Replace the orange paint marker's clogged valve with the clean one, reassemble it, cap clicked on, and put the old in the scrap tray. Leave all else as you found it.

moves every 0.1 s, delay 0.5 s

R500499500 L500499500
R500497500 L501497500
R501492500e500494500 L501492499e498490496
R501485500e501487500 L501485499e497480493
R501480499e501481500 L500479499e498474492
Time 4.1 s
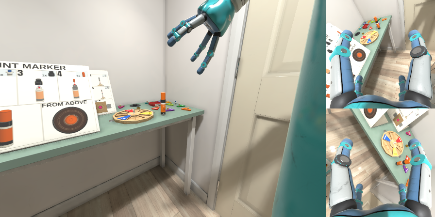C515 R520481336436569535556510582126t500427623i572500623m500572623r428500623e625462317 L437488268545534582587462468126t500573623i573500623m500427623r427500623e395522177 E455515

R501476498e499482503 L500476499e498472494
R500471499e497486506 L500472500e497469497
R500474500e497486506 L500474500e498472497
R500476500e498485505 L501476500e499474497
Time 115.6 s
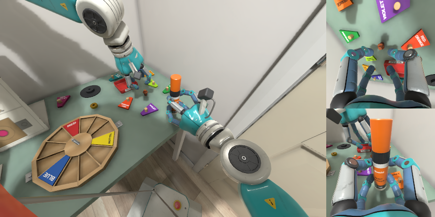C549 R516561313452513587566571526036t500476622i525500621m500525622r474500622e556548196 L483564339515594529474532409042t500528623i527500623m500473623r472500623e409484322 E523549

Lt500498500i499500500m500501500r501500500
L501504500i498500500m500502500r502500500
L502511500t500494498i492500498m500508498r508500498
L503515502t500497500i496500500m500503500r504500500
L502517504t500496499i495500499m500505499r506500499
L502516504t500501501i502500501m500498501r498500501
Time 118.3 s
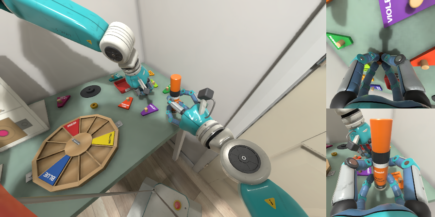C549 R516561313452513587566571526036t500476622i525500621m500525622r474500622e556548196 L485576342516594530476533409013t500512623i511500623m500485624r488500624e413492321 E523549

R488499494500494500500 L499488500t500491495i482500489m500516491r519500489
R477500488501489501500 L492482505500498500500i482500488m500516490r520500488
R467502482501484501500 L481481512500494500500t500491494i481500488m500517490
R460506478501479501500e522500515 L469482520499491500500
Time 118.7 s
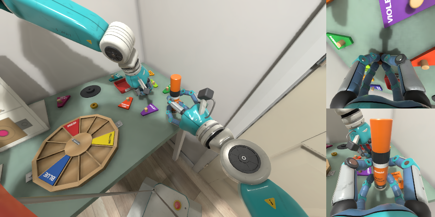C549 R516561313452513587566571526036t500476622i525500621m500525622r474500622e556548196 L485576342516594530475533409006t500508622i511500623m500489622r488500623e413492321 E523549

R455507477501477501500 L460485525499490500500m500517489r521500487
R459508479502479501500 L459489525500490501500t500490494i480500487
R466509482502482501500 L462494522500491501500
R478510488501488501500 L474501515500494500500
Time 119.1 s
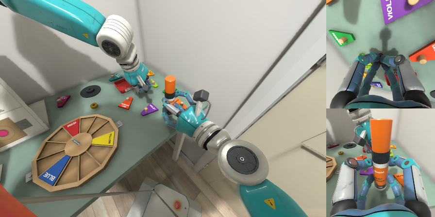C549 R508562309442512581562571534036t500476622i525500621m500525622r474500622e562548198 L482571344515594531478533408005t500508622i511500623m500490622r488500624e409487321 E523549

R490509495500494501500 L487507508500496500500e498499499
R498509499 L496507502
R500507499500499500500
R499505499
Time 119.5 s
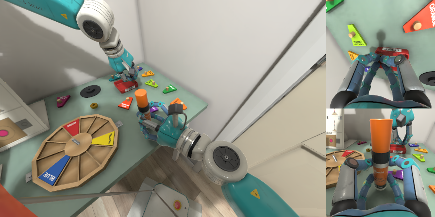C549 R490565300420509560547571553036t500476622i525500621m500525622r474500622e564547205 L466566354509594532491532406005t500508621i511500623m500490622r488500624e400481318 E523549

hold
hold
hold
hold
